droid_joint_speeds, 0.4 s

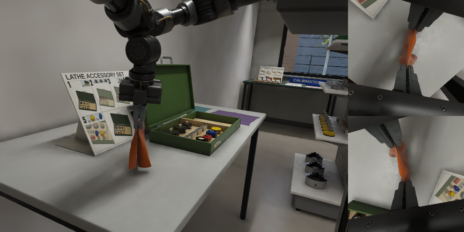R joints 77 4 -106 72 -63 -2 37, 521 -18 152, -5 15 -99, 86 52 4, 3. L joints 73 13 -102 96 -67 -23 110, 473 59 152, 11 -11 -99, -86 -52 -4, 4. Torso joints 946. Base. Camera 67 647 348, 44 -87 -23, -88 -46 7

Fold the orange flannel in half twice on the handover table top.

[-0.06, 0.13, 0.15, 0.16, -0.02, -0.27, 0.57, 1.00, 0.08, -0.02, -0.06, -0.21, 0.15, 0.16, -0.79, 1.00, 0.000, 0.000, 0.000, 0.000]
